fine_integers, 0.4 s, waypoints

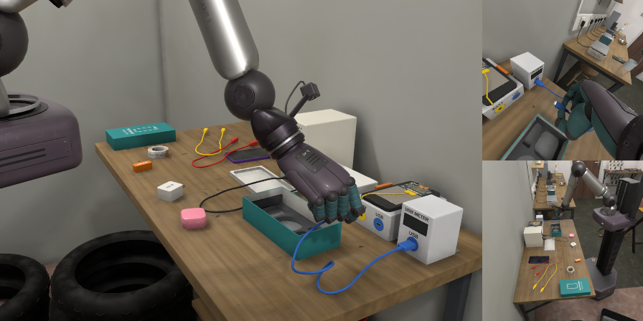R 411 -358 75, 31 -3 -95, -7 -100 1, 1, tips 19 36 106, 18 59 108, 6 45 63, -10 42 56, -22 41 51. Base. Camera -146 -692 408, 67 65 -35, 70 -72 0
41083,-35800,7514,30806,-980,4867,134,1899,3586,10642,1814,5914,10813,625,4525,6256,-1000,4238,5626,-2171,4138,5130,0,0,0

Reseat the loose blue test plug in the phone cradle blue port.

47402,-35941,4445,29729,-4565,5306,0,2161,6173,8664,2474,3327,8725,628,4447,6307,-1011,4260,5592,-2120,4096,5169,-11,-4,1
